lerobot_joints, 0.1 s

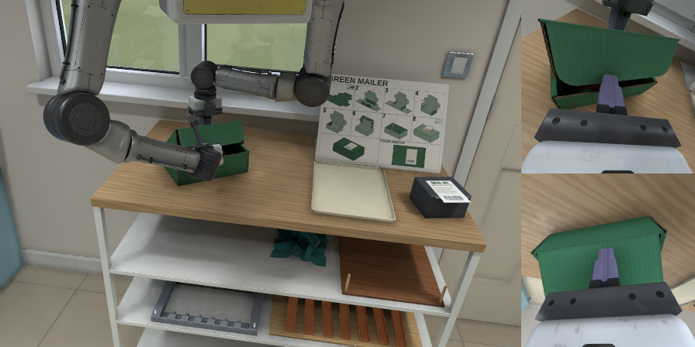R joints 10 12 -59 100 15 -94 52, 291 -8 114, 0 0 -100, 14 -99 0, 0. L joints -25 22 -66 93 -104 -57 -63, 130 35 114, 93 -24 -27, -22 -97 10, 0. Torso joints 759. Base. Camera -960 308 659, 81 -34 -48, -35 -93 6
{"right_j1.pos": 10.1, "right_j2.pos": 12.3, "right_j3.pos": -59.4, "right_j4.pos": 99.6, "right_j5.pos": 15.2, "right_j6.pos": -94.0, "right_j7.pos": 52.1, "right_grip.pos": 0, "left_j1.pos": -25.0, "left_j2.pos": 22.0, "left_j3.pos": -66.2, "left_j4.pos": 93.4, "left_j5.pos": -103.8, "left_j6.pos": -56.7, "left_j7.pos": -63.1, "left_grip.pos": 0, "t1.pos": 759.3, "forward.pos": 0.0, "left.pos": 0.0, "turn_left.pos": 0.0}

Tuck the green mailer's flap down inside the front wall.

{"right_j1.pos": 9.7, "right_j2.pos": 12.6, "right_j3.pos": -59.7, "right_j4.pos": 99.0, "right_j5.pos": 14.8, "right_j6.pos": -93.1, "right_j7.pos": 52.0, "right_grip.pos": 0, "left_j1.pos": -21.8, "left_j2.pos": 20.6, "left_j3.pos": -67.3, "left_j4.pos": 87.2, "left_j5.pos": -109.3, "left_j6.pos": -60.3, "left_j7.pos": -57.9, "left_grip.pos": 0, "t1.pos": 758.9, "forward.pos": 0.0, "left.pos": 0.0, "turn_left.pos": 0.0}
